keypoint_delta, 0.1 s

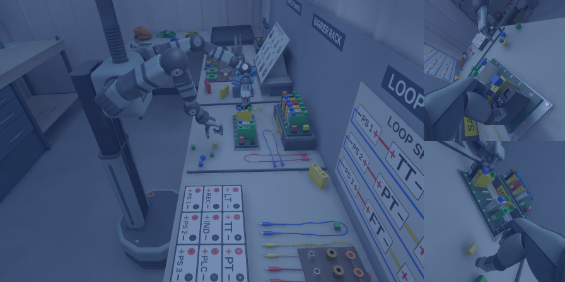R -33 714 1019, 0 100 0, 96 0 28, 37, tips 13 6 105, 13 73 105, 6 37 62, -8 34 55. L 130 706 1272, 1 100 1, 4 -1 100, 10, tips 13 -22 104, 13 -52 105, 6 -38 53, -8 -36 47. Base. Camera 796, -4 59 80, 100 7 0

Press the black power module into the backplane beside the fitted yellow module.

R500500500505500502496500499t500500500i500500500m500500499r500500500 L499510500499499491500499511t503467485i506531484m500501501r500500500 B500500500
